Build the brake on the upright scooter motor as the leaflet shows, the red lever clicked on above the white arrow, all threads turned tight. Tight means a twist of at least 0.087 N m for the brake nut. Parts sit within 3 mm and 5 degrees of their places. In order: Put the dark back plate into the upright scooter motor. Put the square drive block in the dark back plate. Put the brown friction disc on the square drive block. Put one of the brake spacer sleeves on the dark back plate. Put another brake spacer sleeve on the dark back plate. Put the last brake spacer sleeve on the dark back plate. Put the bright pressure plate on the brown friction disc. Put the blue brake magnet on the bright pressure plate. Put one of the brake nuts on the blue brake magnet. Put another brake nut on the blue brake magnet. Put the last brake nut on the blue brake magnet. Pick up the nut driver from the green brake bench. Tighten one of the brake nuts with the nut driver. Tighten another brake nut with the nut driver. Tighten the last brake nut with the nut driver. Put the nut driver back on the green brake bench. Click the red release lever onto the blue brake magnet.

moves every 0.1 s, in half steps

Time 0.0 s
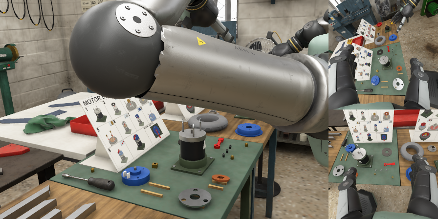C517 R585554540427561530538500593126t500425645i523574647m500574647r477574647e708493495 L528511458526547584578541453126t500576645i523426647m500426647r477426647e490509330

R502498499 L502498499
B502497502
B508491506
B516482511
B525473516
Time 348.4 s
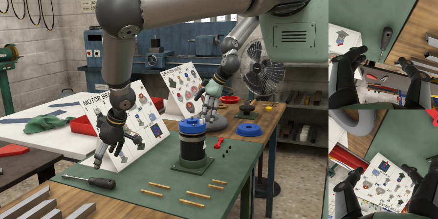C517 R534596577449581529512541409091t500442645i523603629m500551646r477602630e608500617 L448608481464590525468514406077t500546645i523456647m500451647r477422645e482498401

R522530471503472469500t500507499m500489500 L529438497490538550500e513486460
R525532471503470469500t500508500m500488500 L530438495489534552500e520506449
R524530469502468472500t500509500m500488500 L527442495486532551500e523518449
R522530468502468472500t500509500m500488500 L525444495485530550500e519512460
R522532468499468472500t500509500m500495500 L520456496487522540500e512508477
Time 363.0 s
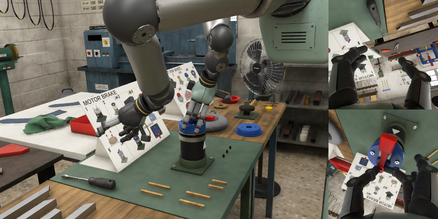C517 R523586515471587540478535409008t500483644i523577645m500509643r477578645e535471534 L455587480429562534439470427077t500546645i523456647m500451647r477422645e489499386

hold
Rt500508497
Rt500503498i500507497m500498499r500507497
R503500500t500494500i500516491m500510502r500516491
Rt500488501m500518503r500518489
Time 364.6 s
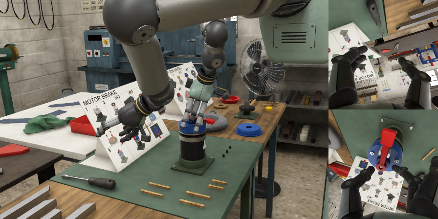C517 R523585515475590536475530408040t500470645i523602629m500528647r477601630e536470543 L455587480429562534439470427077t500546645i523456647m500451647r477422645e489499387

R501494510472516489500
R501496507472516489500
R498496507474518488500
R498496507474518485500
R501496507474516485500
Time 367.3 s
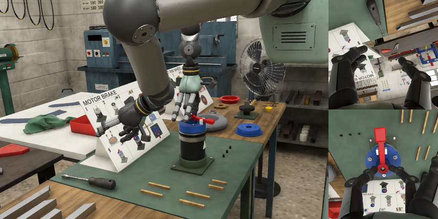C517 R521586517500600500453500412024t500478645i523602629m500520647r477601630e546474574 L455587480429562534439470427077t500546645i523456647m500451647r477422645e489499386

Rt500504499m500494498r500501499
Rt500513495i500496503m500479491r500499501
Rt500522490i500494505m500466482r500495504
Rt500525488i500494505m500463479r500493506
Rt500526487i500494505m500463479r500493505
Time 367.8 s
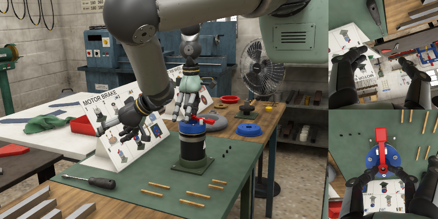C517 R521586517500600500453500412019t500480644i523598633m500517646r477597634e546474574 L455587480429562534439470427077t500546645i523456647m500451647r477422645e489499386

Rt500525488i500494505r500494505
Ri500493504r500494504
Ri500493504r500493504
Ri500493504
Ri500493504r500494503
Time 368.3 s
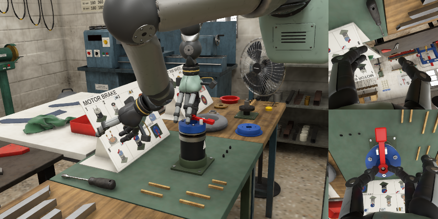C517 R521586517500600500453500412019t500481644i523588640m500518646r477587641e546474574 L455587480429562534439470427077t500546645i523456647m500451647r477422645e489499386

Rr500494503
R503502500t500526487i500494503m500461477r500494503
R503510500i500495503r500494503
R503514500
R503516500
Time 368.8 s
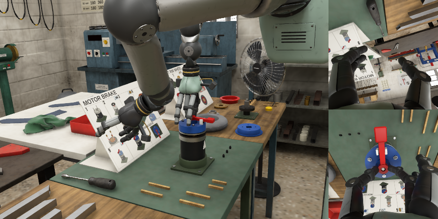C517 R521587518500600500453500412019t500481644i523580644m500518646r477579645e546474574 L455587480429562534439470427077t500546645i523456647m500451647r477422645e489499386

R504518499
R504520499
R504522502
R504524502
hold
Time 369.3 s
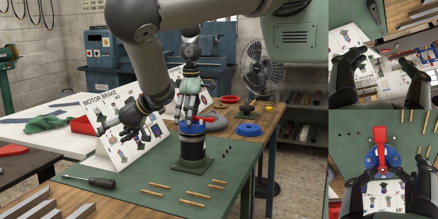C517 R521588517499600500453500412019t500480644i523579645m500516644r477578645e546475574 L456587480429562534439470427077t500546645i523456647m500451647r477422645e489499387

hold
R504512502
R507502502
R506498500
R506496500
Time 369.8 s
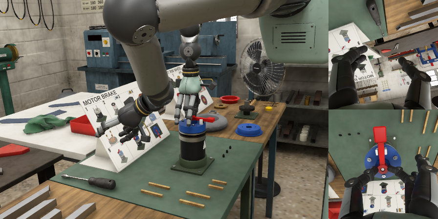C517 R521587517500600500453500412019t500480644i523579645m500516645r477578645e546475574 L455588480429562534439470427077t500546645i523456647m500451647r477422645e489499386

R506496500
R504496502
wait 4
R504496502
R504494502
hold
hold
Rt500520492i500499500m500469484
Rt500507498m500488496
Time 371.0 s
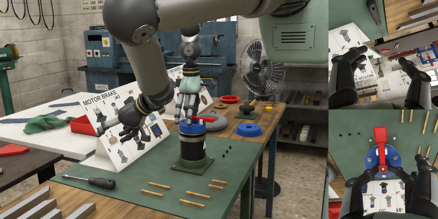C517 R521587517500600500453500412020t500480644i523578645m500517646r477578645e546475575 L455587480429562534439470427077t500546645i523456647m500451647r477422645e489499386

Rt500499500i500501500m500500501
Ri500501500m500501500
Rt500500499
Rt500499500m500500499
Rt500497500m500501499
Rt500496500m500502499
Rt500498500
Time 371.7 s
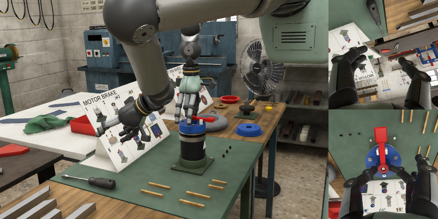C517 R521586518500600500453500412027t500476644i523579645m500521646r477578645e546474575 L455587480429562534439470427077t500546645i523456647m500451647r477422645e489499386

Ri500503499m500502500r500503499
R503496500t500499500i500513493m500502500r500513493
R503484500i500514492m500502501r500515491
R503472500t500498501i500511493m500502501r500513491
R503478500i500508494r500513491
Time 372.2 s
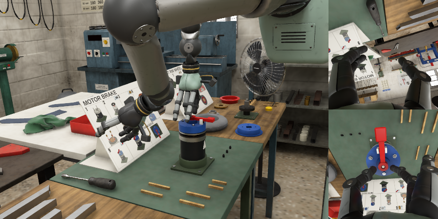C517 R521583518500600500453500412032t500475644i523592638m500524646r477592637e547472575 L455587480429562534439470427077t500546645i523456647m500451647r477422645e489499386

Ri500506495
Ri500507494r500506495
Ri500506495r500502498
Rr500503497
Ri500502498
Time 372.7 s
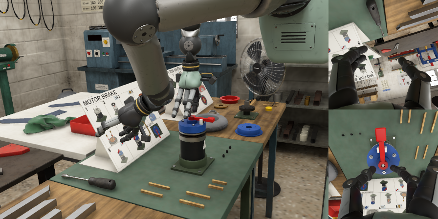C517 R521583518500600500453500412033t500473645i523602630m500524647r477599632e547472575 L455587480429562534439470427077t500546645i523456647m500451647r477422645e489499386

hold
R504500499
Ri500501499
hold
hold
R503476503501498502500t500497500m500504500e504478499
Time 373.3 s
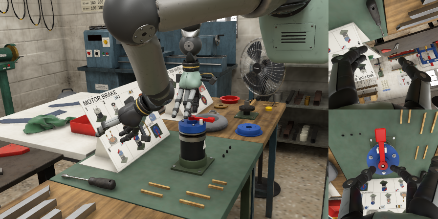C517 R522583517500600500453500412033t500473645i523602629m500524647r477600632e547472575 L455587480429562534439470427077t500546645i523456647m500451647r477422645e489499386

R503452510502498506500t500493500m500507500e514458504
R504450541508492519500t500490500m500510500
R507462576515486530500t500489500m500511500
R508482599519484534500t500488500m500511500
R507500607520484536500t500488500m500512500
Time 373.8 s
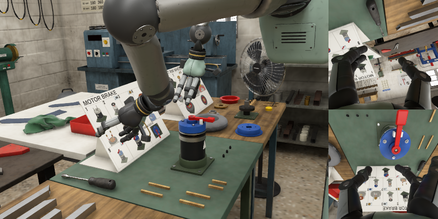C517 R521573532480598509461500408058t500462645i523602629m500537647r477600632e555462583 L455587480429562534439470427077t500546645i523456647m500451647r477422645e489499386

R505512608523484536500t500487500m500512500e544504552
R504518607524484537500t500487500m500512500e550532562
R503522600524486537500m500509500e571576587
R505528598524486535500e600610602
R508526580520490527500e601598585
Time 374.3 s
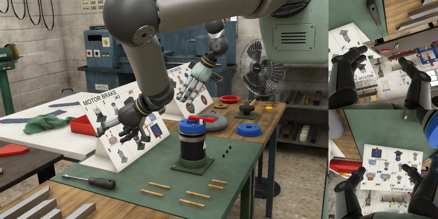C517 R521577557450584521472508404087t500447645i523602629m500552647r477600631e574476604 L455587479429562534439470427077t500546645i523456647m500451647r477422645e489499386

R508520556516494518500e584560549
R504516539512496514500e572542536
R500516531510496512500e573532530 L502500496
R502518530510494512500e576526527
R503518529509494513500e562520521
